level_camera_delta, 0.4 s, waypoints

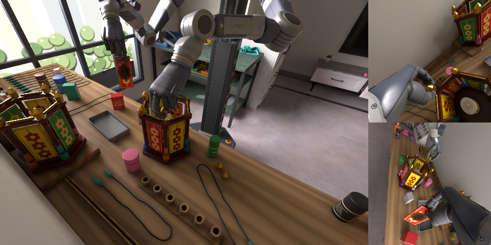R -239 255 701, 0 100 0, 30 0 -95, 0, tips 15 39 123, 23 50 125, 6 51 125, -10 43 56, -22 42 51. L -46 295 402, 0 100 0, 62 0 79, 11, tips 15 -32 124, 23 -58 125, 7 -58 126, -10 -43 55, -22 -42 51. Base. Camera 1307, 3 64 77, 100 -4 0

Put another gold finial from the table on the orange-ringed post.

R500500500t508549464i490467477m497472478r500500500l501499501 L501515498500500499489t500490497i499504498m499505497r500500500l501501500 B501500500
